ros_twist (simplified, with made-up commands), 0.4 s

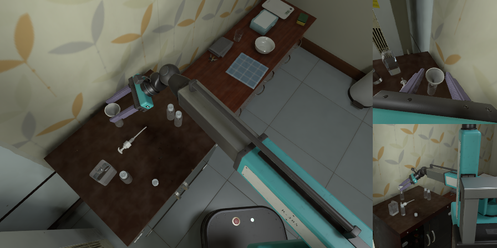R 631 630 127, -19 83 -53, 97 23 1, 70. Camera 215 426 896, 41 -9 -91, -8 -100 6

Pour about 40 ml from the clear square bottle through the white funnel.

twist: {linear: {x: 0.015, y: -0.094, z: 0.087}, angular: {x: 0.00, y: 0.00, z: 0.02}}
gripper: {position: 0.070}
